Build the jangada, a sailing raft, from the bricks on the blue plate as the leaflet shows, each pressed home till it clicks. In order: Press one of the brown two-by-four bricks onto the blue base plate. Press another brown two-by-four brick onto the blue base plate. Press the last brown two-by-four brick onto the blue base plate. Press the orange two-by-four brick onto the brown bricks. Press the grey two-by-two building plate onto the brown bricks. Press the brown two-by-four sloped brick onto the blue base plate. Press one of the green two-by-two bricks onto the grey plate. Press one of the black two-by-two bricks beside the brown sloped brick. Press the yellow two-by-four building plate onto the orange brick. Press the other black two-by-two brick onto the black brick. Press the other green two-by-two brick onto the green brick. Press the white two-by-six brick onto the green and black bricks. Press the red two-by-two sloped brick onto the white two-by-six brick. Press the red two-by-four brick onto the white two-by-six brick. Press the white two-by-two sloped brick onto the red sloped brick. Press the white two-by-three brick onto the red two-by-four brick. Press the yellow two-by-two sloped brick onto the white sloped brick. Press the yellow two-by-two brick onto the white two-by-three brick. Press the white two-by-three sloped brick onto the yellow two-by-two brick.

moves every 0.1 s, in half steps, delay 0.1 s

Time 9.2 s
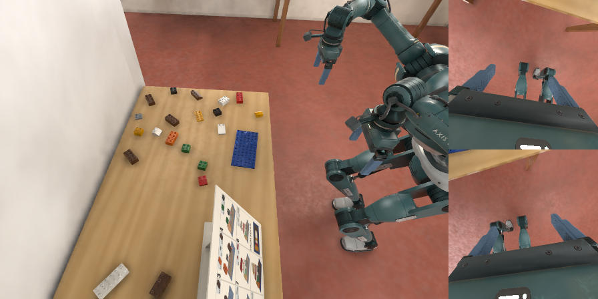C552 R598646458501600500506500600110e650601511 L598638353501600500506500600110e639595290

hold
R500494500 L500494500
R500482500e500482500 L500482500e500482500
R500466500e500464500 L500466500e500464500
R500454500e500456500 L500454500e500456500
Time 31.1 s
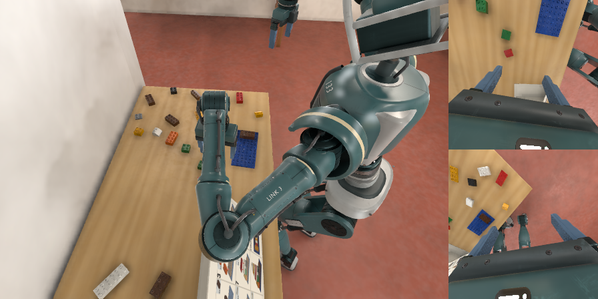C552 R559627485500600499564500577110e632582498 L496653361501600506599500483085e505613285

L444504382487446500500
L444504384489448498500
L444504384489448498500
L444504382489448498500
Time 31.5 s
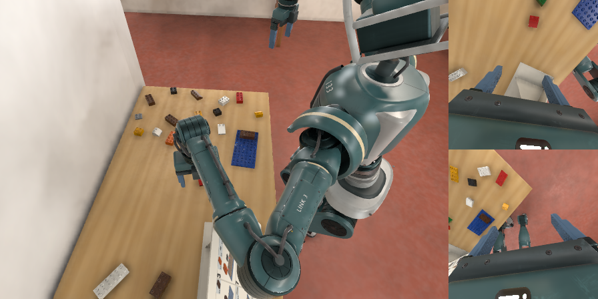C552 R559627486500600499564500577110e632582498 L482653332502600497596499528085e525605270

L444504382490448495500e528488488
L444504384490448495500e516498492
L447504385490448495500
L448504389491450493500
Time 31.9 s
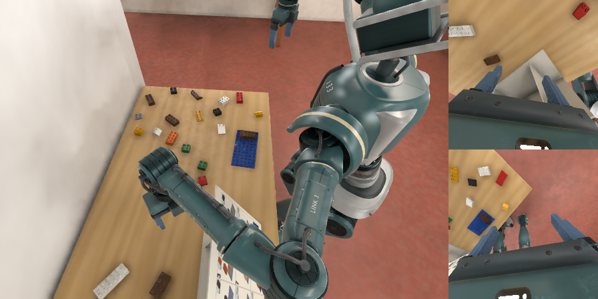C552 R559627485500600500564500577110e632582498 L470654306508599492577499563085e529603269

L451504397491452493500
L457504413494460494500
L466502434494470496500
L478502455497480497500
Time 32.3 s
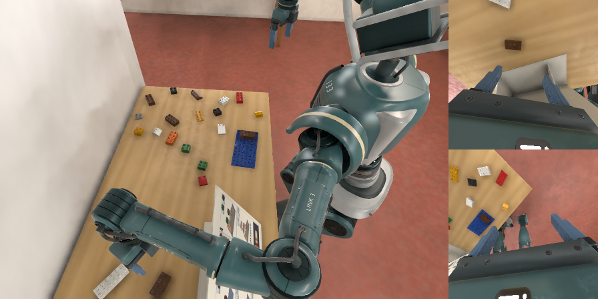C552 R559627485500600500564500577110e632582498 L462655287515598491554499584085e526603270

L485502476497488499500
L492500490
L497500499
hold
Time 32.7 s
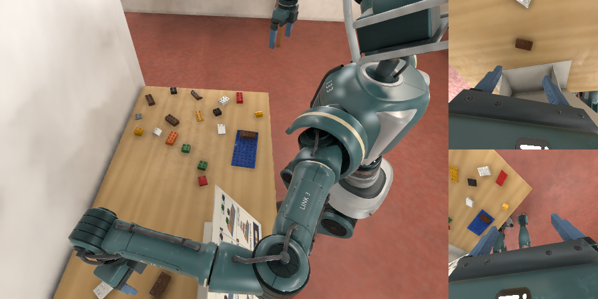C552 R559627485500600500564500577110e632582498 L458655280518598491545500589085e523604271

hold
L500516500
L500534500
L500562500
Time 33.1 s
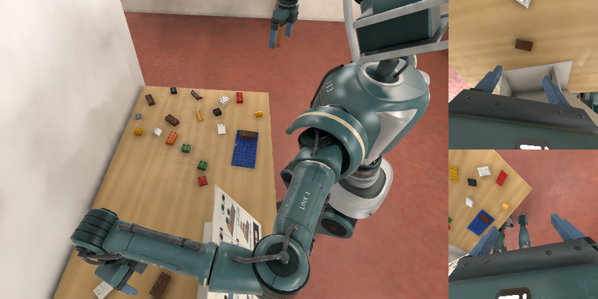C552 R559627486500600500564500577110e632582498 L458657280518598491545500589085e523604271

L501588502
L499610503
L499616503
L500602500502498499500
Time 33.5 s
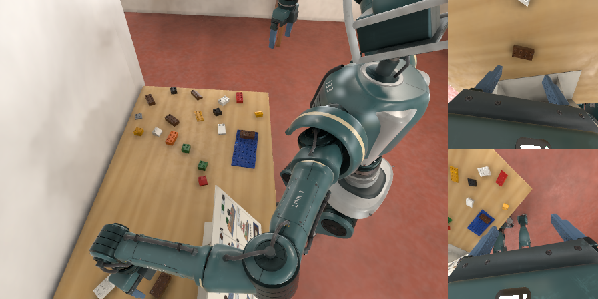C552 R559627485500600500564500577110e632582498 L458678280518598490545500589085e521605272

L502582499
L500556500501500502500
L500534500
L500514500
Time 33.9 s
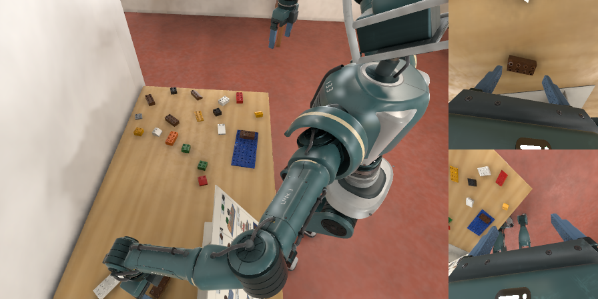C552 R559627485500600500564500577110e632582498 L458694280518598491545500589085e517608275

L500504500
hold
hold
L499512496
L497524491
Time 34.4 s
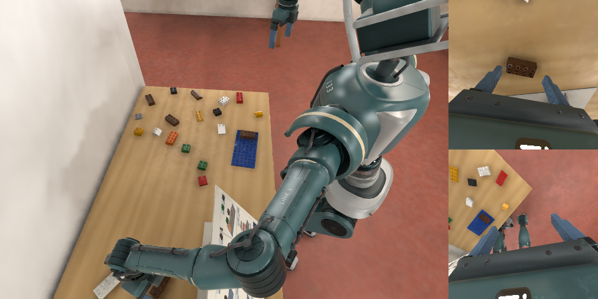C552 R559627486500600500564500577110e632582498 L458696280517598491545500589085e516609275

L497528492
L499524498
L500514500
hold
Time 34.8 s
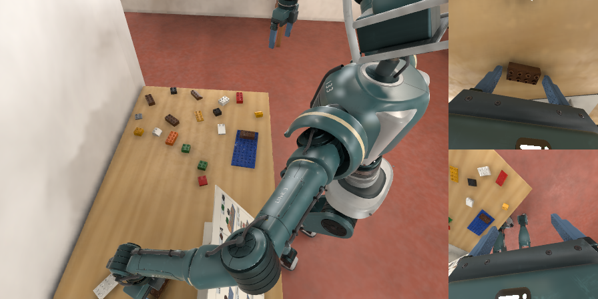C552 R559627485500600500564500577110e632582498 L458701279518598491545500589085e514610276

hold
L500500500
L500500500500500500460
L500500500500500500460
L500500500500500500460
L500500500500500500460
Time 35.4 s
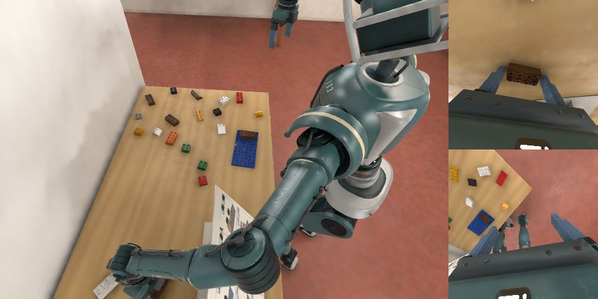C552 R559627485500600500564500577110e632582498 L458701279518598491545500589070e514610277

L500500500500500500460
L500500500500500500490
L500498500500500500490
L500486500500500500490
L501470504
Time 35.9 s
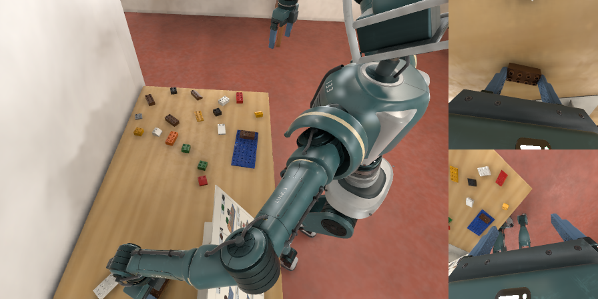C552 R559627485500600500564500577110e632582498 L458701279518598491545500589063e514610277

L506454517500504500500
L515446537500508500500
L529442564499514498500e526486484
L538444590499522498500e526494484
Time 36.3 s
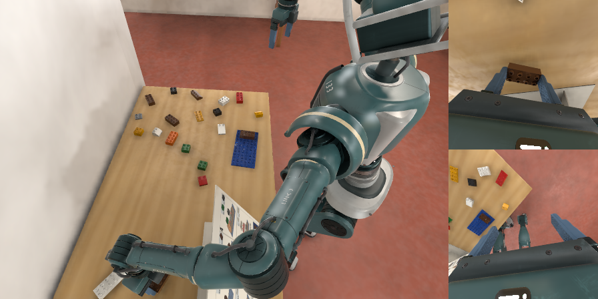C552 R559627485501600500564500577110e632582498 L459692283517598491548500588063e518607274

L543448604500524500500e513496493
L544452607502524499500
L546454607501526497500
L544452607501526497500
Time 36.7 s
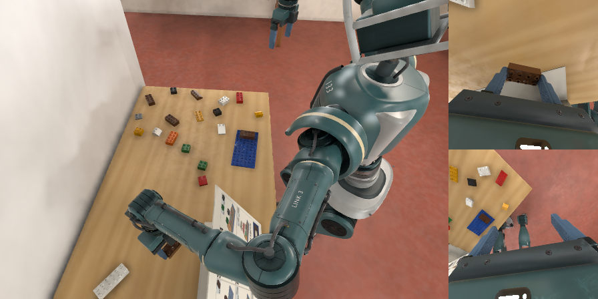C552 R559627486501600500564500577110e632582498 L469679307514598487564501577063e521605272

L544452607501526497500
L542452608499526498500
L541452609499526498500
L539450609499526498500
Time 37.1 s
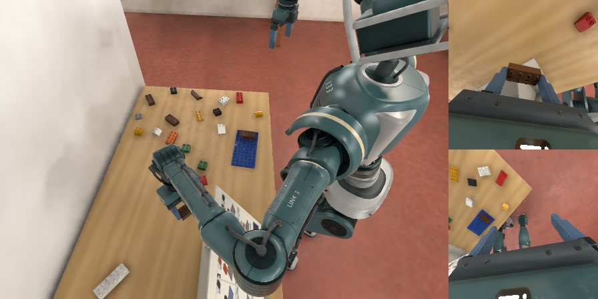C552 R559627485501600500564500577110e632582498 L478668331512598484578501563063e512610278

L537448606500526500500
L535448604500526500500e425530577
L535450604500524500500e427518587
L535454604500524500500e432510601
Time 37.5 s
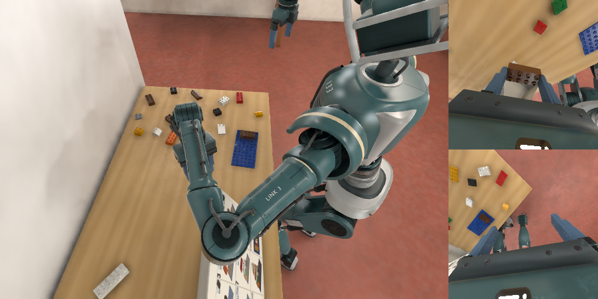C552 R559627485501600500564500577110e632582498 L486658351509598482587500549063e501616289

L542470606499528498500e438500607
L549490608501530497500e449484609
Re500500500 L556516603500528500500e462472603
Re502498499 L563540594502528499500e473462597
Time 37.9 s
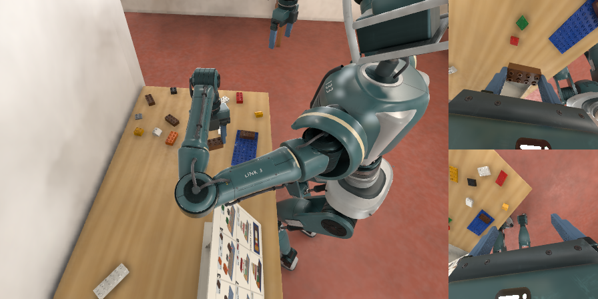C552 R559627486501600500564500577110e632582498 L496652378505598481596500527063e485614318

L564560586502528499500e481476591
L563570577502526499500e488506600
L565576575502524499500e495524599
L565578575502524499500
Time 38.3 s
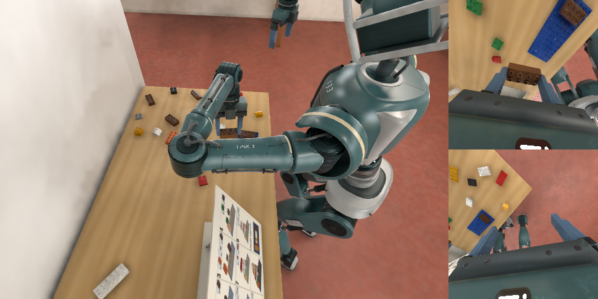C552 R559627485501600500564500577110e632582498 L509663395501598479600501509063e483611335

L563580571502524499500
L560580568501524497500
L547574555501520497500
L534566541502514499500
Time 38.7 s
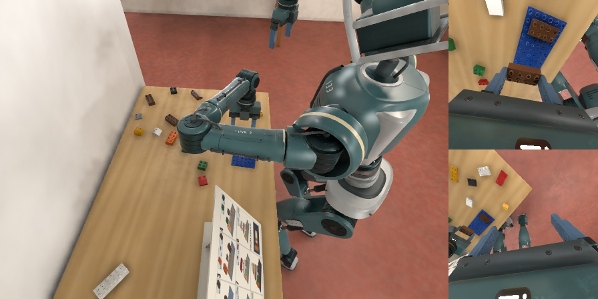C552 R559627485501600500564500577110e632582498 L523680410498598479600500491063e485620357

L519550523502508499500
L507532508
L503516501
L500508500
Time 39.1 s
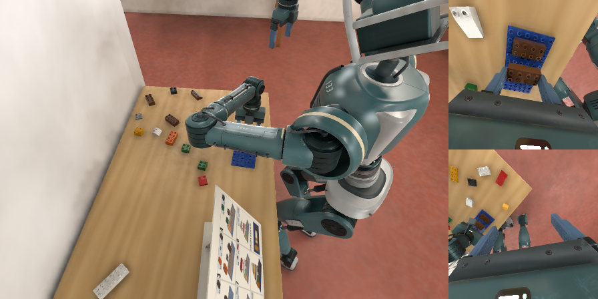C552 R559627486500600500564500577110e632582498 L528691416497598480599500484063e488626365

hold
hold
L500500500
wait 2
L501510502502500499500
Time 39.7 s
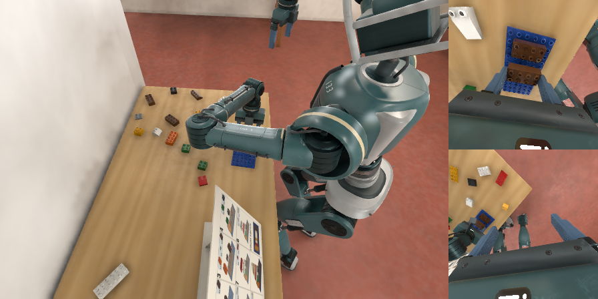C552 R559627485500600500564500577110e632582498 L528692416497598480599500484063e488627364

L501520504
L501524504
L501522504
L499516504
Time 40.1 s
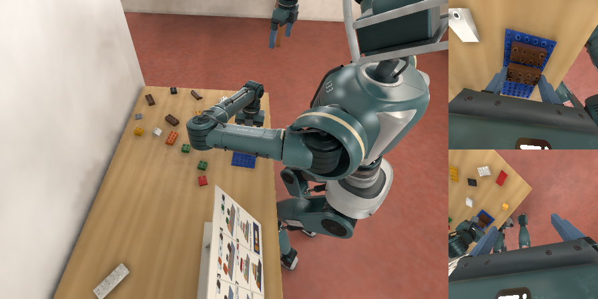C552 R559627486500600500564500577110e632582498 L528696417497598481599500484063e489629365

L499512503
L500510500
L500510500
hold
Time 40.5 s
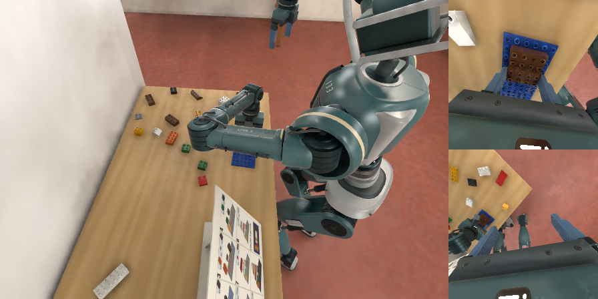C552 R559627486500600500564500577110e632582498 L528698417497598481599500484063e489630365

hold
hold
L500502500502500499500
L503504501
L503512501
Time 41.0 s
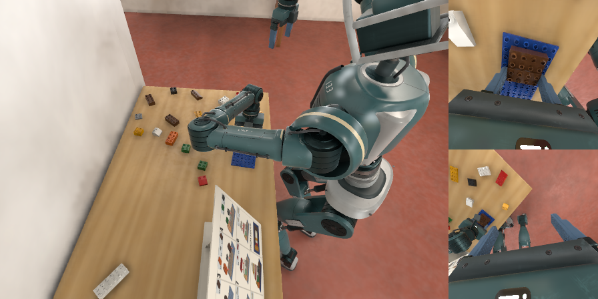C552 R559627485500600500564500577110e632582498 L528699417497598482599500484063e489631365

L500520500
L500524500501500497500
L500526500
L500522500503498501500
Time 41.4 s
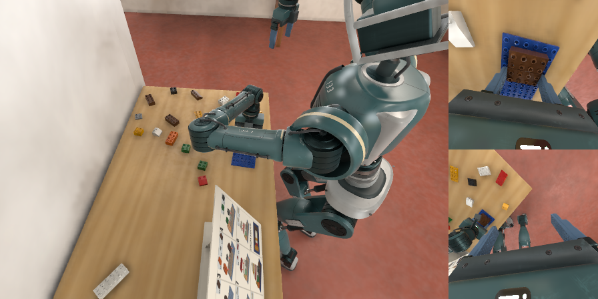C552 R559627485500600500564500577110e632582498 L528700417498598481599499484063e489631365

L500520500501498504500e501500504
L500512500
L500502500502500499500
hold
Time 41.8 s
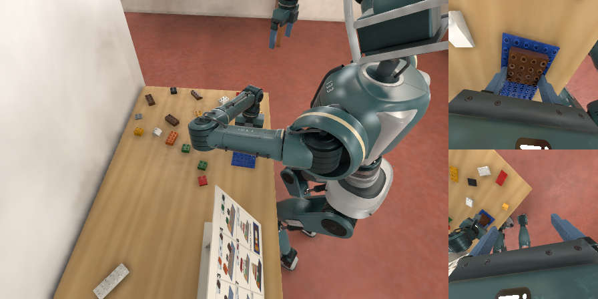C552 R559627485500600500564500577110e632582498 L528700417497598482599500484063e489630365

L500500500
hold
hold
L500502500500500500520
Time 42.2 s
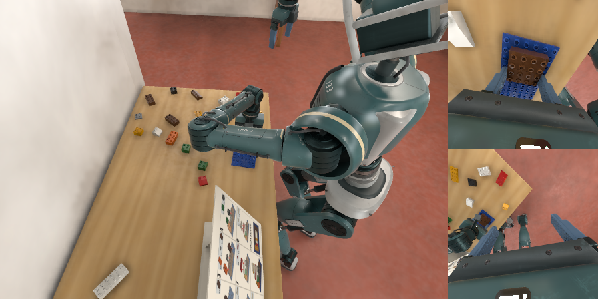C552 R559627486500600499564500577110e632582498 L528700417497598482599500484063e489630365

hold
hold
hold
hold
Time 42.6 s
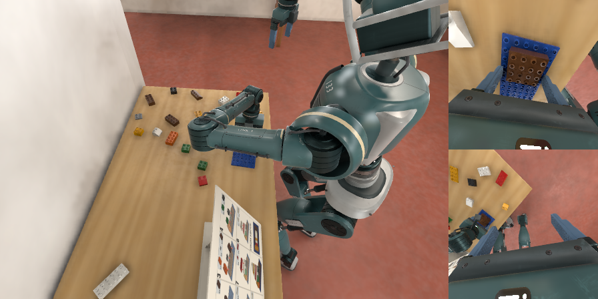C552 R559627485500600500564500577110e632582498 L528700417497598482599500484083e489630365

hold
L500498500
L500486500500496500500
L499470498502490499500
L492448488504480499500
L481430477504472501500
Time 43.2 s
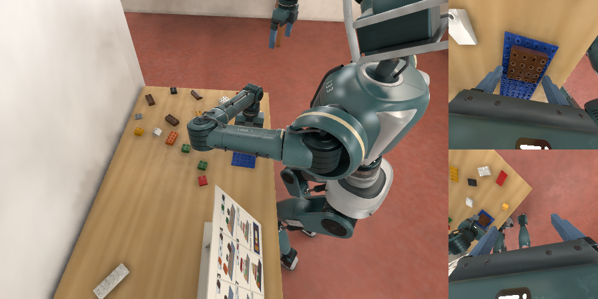C552 R559627486500600499564500577110e632582498 L528695417499599483599500489083e487628362

L465416461506466500500
L454410446506462500500
L446408438506460500500
L446408436506460500500
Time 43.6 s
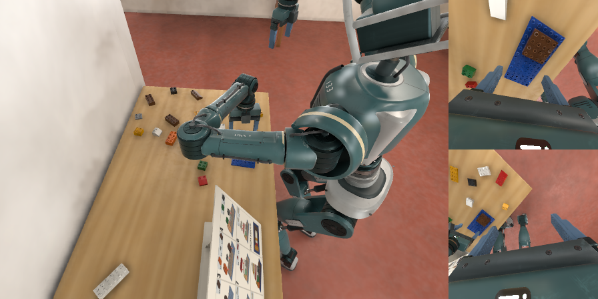C552 R559627486500600499564500577110e632582498 L521679409502599488599500512083e484621350

L444410437505460502500
L442410438505458502500
L442410438505458502500e517458409
L442412438505460502500
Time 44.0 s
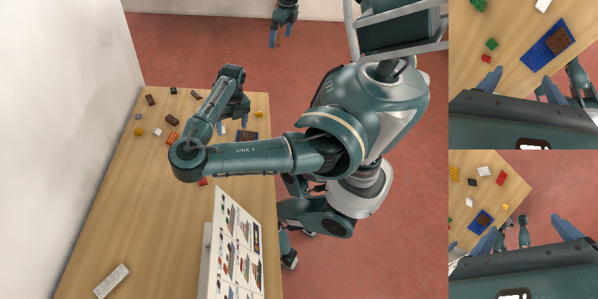C552 R559627486500600499564500577110e632582498 L508659395503600494591500542083e483612327

L443414440504462505500
L445418441504464505500
L453430451503468503500
L463444462503474503500
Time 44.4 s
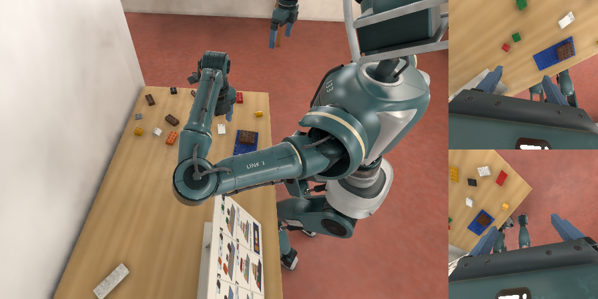C552 R559627485500600499564500577110e632582498 L496640381501600499575500567083e489606310

L474462475501484502500
L484478484499490503500
L494492494
L497498499
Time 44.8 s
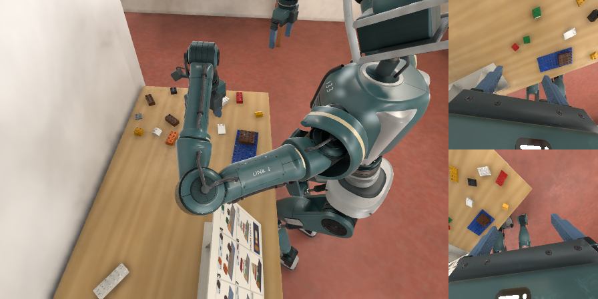C552 R559627485500600499564500577110e632582498 L490630375500600500564500577083e491604305

hold
L500500500
B500499501
B501497510
B503492525
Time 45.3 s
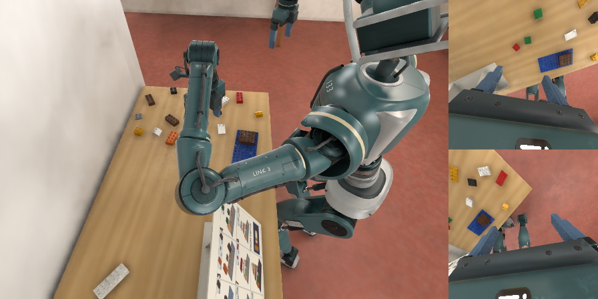C552 R559627486500600500563500577110e631582499 L490630375500600500564500577083e492604304

B506487542
B508483555
B509481563
B509481564
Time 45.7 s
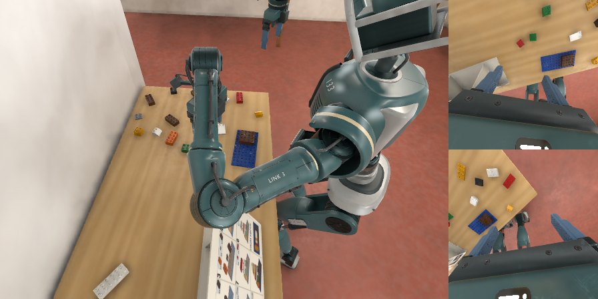C552 R548627485501600500554500584110e619582505 L492630367500600500555500584083e501604298

B508482558
B507485548
B505490533
B502496516
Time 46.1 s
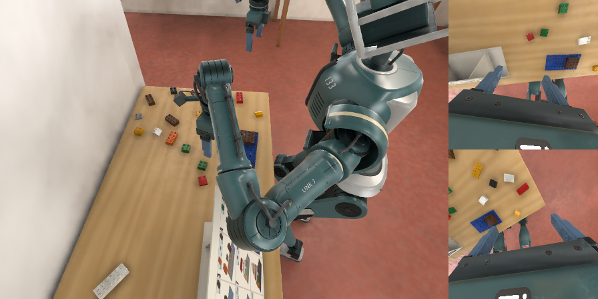C552 R530627481501600500538500593110e595582515 L497630354500600500538500593083e520604288

B500497510
B500493521
B502487539
B503482553
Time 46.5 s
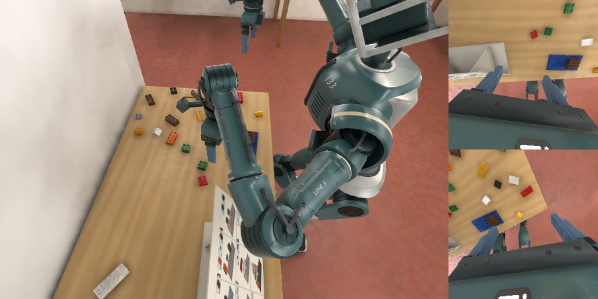C552 R526627478501600500532500595110e587582517 L500630350500600500532500595083e528604285

B503479561
B503478563
B503480559
B502484549
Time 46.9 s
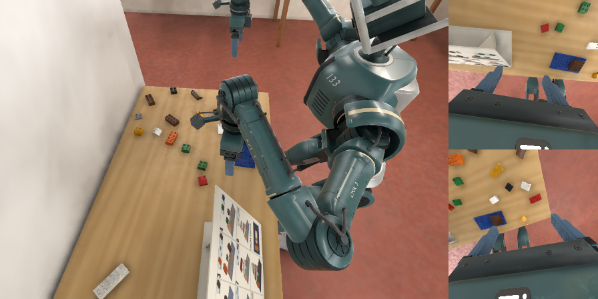C552 R514627472501600500517500599110e571582519 L509630341500600500517500599083e546604282

B501489534
B500494516
B500496510
B499494520
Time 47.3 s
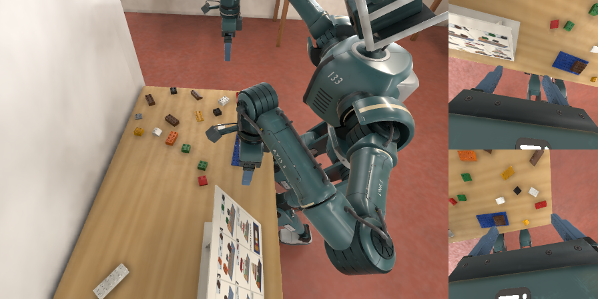C552 R507627466501600500506500600110e559582520 L517630336500600500506500600083e559604281

B497488539
B496483554
B496479562
B496479564
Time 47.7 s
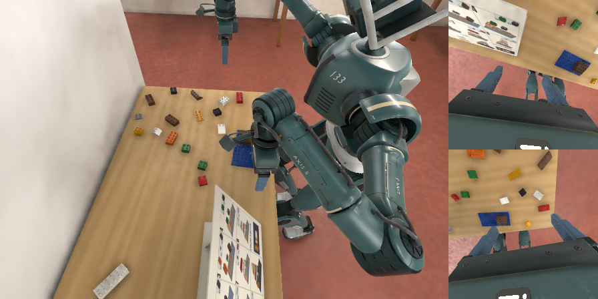C552 R503627460501600500495500600110e548582518 L526630331500600500495500600083e574604280

B497480560
B497484550
B498488535
B499494517
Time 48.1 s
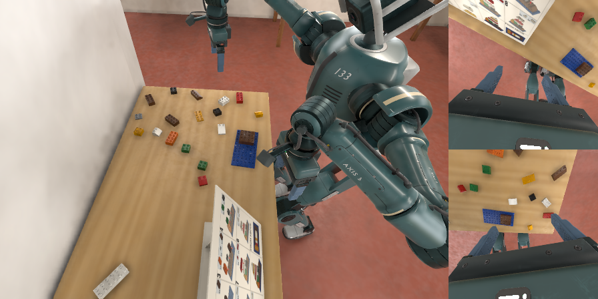C552 R496627448501600500477500597110e531582514 L542630326500600500478500597083e598604284

B499497510
L500500500502500499500 B497495519
B494490537
B492485552
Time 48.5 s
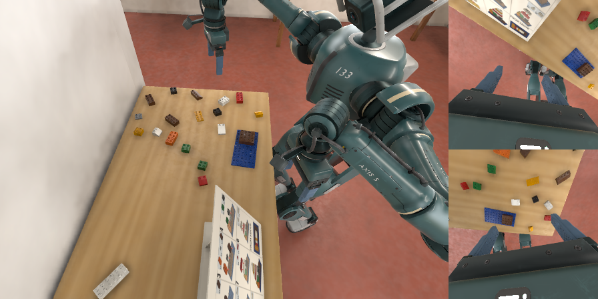C552 R495627443501600500471500596110e523582510 L549630324500600500471500596083e611604288

L500500500 B490482561
B490481563
B491482560
B492485552
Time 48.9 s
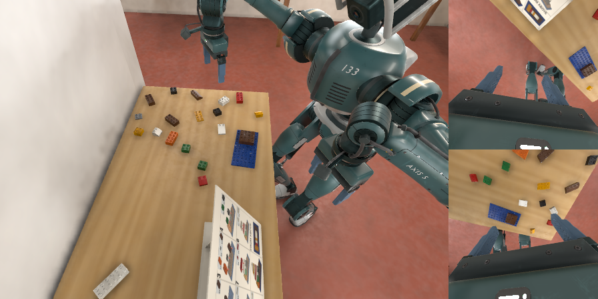C552 R494627431501600500456500590110e513582503 L567630322500600500456500590083e631604295

B494489538
B497494521
hold
hold
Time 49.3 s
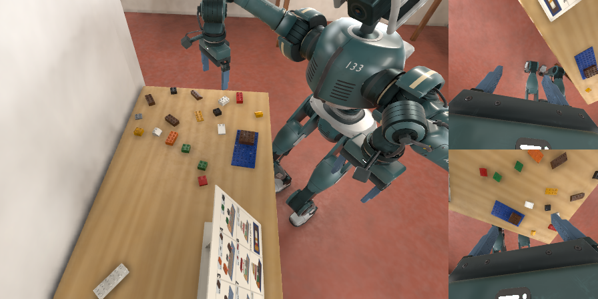C552 R495627423501600500445500584110e505582496 L580630323500600500445500584083e647604304

hold
hold
hold
R490508508500500500474
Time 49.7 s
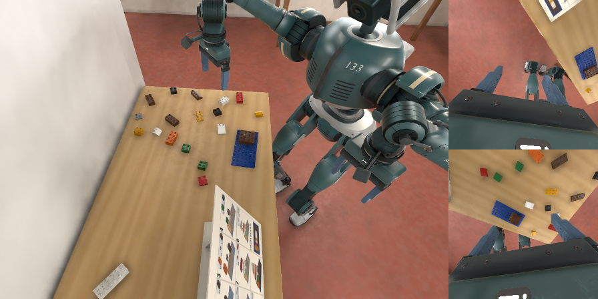C552 R495627423501600500445500584110e505582496 L580630323500600500446500584083e647604304

R478518516499500503500
R458532530498502505500
R438546541496502506500
R425560552494502506500
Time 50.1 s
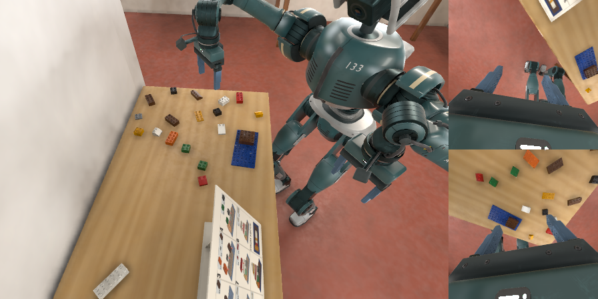C552 R486634429498600499446500584084e505587502 L580630323500600500446500584083e647604304

R417566559494504508500e507540550
R413566560495504510500e510536547
R411566561495504510500e510538541
R411568561495504510500e511536536
